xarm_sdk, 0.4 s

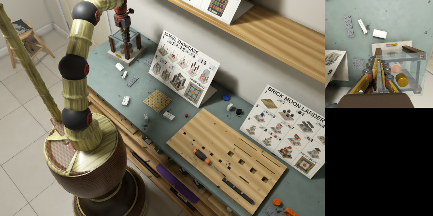R 563 450 188, 1 0 -100, -26 97 -1, 7. Base. Camera -65 -753 1298, 35 47 -81, 79 -61 -1
arm.set_servo_cartesian([562.7, 450.1, 187.8, -179.7, 0.7, -165.2])
arm.set_gripper_position(47)
base.move(0.0, 0.0, 0.0)

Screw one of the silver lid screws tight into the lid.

arm.set_servo_cartesian([560.5, 444.1, 186.0, -180.2, 0.5, -222.4])
arm.set_gripper_position(0)
base.move(0.0, 0.1, 0.0)
